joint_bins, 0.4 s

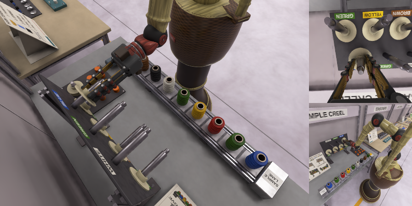R joints -34 17 45 98 19 -59 -6, 679 347 361, 93 30 -21, -30 95 0, 36. Torso joints 440. Base. Camera 617 723 820, -19 -47 -86, -91 41 -2

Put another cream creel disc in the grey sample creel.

132 144 122 108 126 138 126 101 128 128 128 128
